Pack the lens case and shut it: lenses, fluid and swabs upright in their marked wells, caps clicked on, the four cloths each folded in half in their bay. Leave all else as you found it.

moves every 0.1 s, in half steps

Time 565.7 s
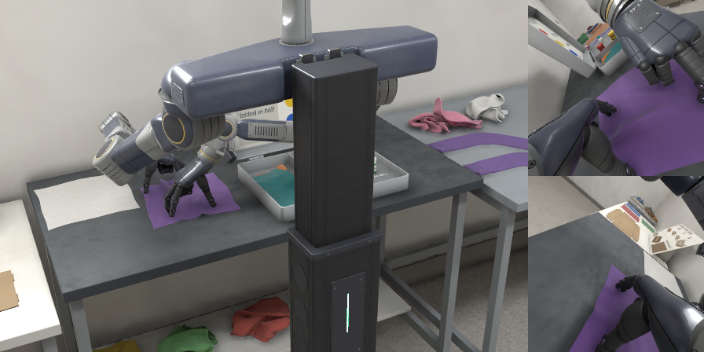C527 R444730657499600499407499463096t515488623i524606624m507606625r490540566l479539559e545686667 L422730691502600501407503463096t515512623i524394624m506393625r490460566l478461560e411671610

L489502491t502504499
L491502492
hold
L497502497t502502499
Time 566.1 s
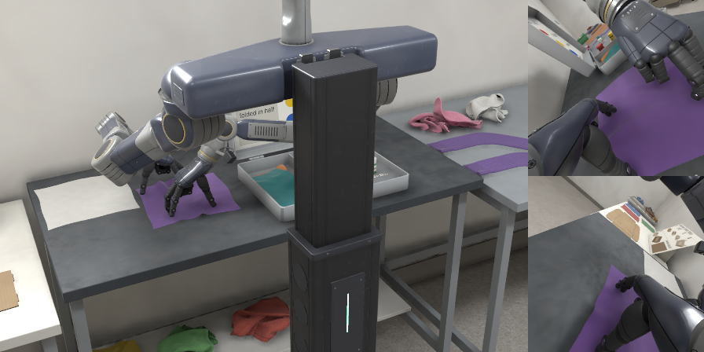C527 R444730657499600499407499463096t515488623i524606624m507606625r490540566l479539559e545686667 L420730690503600501407503464096t515514622i524394624m506393625r490460566l478461560e411671609

Lt503502499
Lt503501499
Lm501500501
Lt503499500
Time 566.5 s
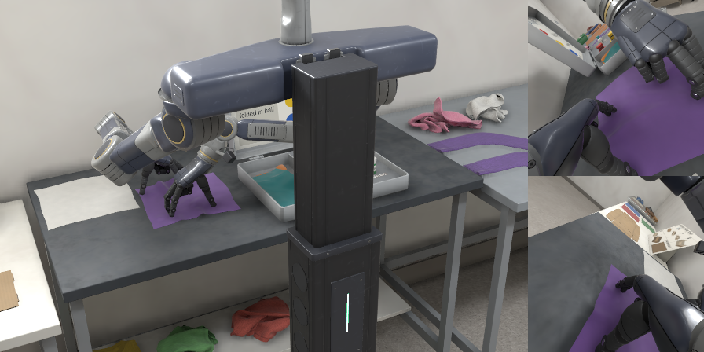C527 R444730657499600499407498463096t515488623i524606624m507606625r490540566l479539559e545686667 L420730690503600501407503464096t517514622i524394624m506393625r490460566l478461560e411671609

hold
Lm500501500
Rm499494501 Lt502499500m500502500
Lt502498500
Lm500502500
Lt501498501
Lt499498501
Rm500494502 Lm500503500
